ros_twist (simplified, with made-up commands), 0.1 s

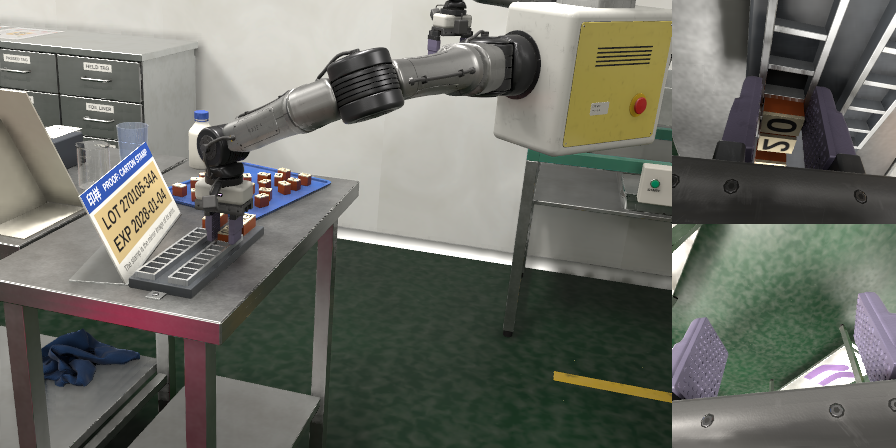R 561 -109 301, 0 0 -100, 0 -100 0, 94. L 176 707 43, 0 -1 -100, 74 68 0, 32. Base. Camera -1077 1242 572, 80 -50 -35, -51 -86 5

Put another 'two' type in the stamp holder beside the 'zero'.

right_twist: {linear: {x: 0.000, y: 0.000, z: 0.000}, angular: {x: 0.00, y: 0.00, z: 0.00}}
right_gripper: {position: 0.094}
left_twist: {linear: {x: 0.002, y: -0.004, z: 0.062}, angular: {x: 0.00, y: 0.00, z: 0.00}}
left_gripper: {position: 0.041}
cmd_vel: {linear: {x: 0.000, y: 0.000}, angular: {z: 0.00}}
